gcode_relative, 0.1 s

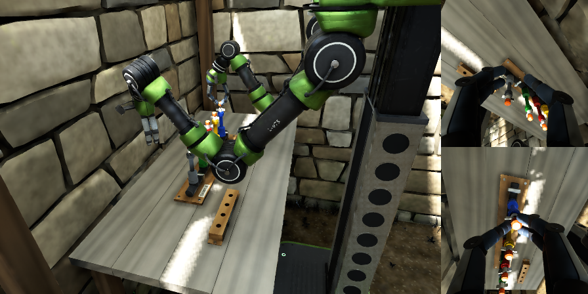R 500 -269 1021, -6 -4 -100, -96 -25 7, 7, tips 0 -12 145, 12 12 147, -12 12 146. L 598 181 1062, 0 0 -100, 64 -77 0, 30, tips 0 24 145, 12 -23 146, -12 -23 146. Base. Camera 133 889 1476, 27 -83 -50, -96 -28 -5

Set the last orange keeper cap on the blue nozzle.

T1 G91 G1 X0.3 Y0.4 Z-3.5 A0.0 B0.0 C0.0 S0.0
T2 G91 G1 X0.0 Y0.0 Z0.0 A0.0 B0.0 C0.0 S30.1
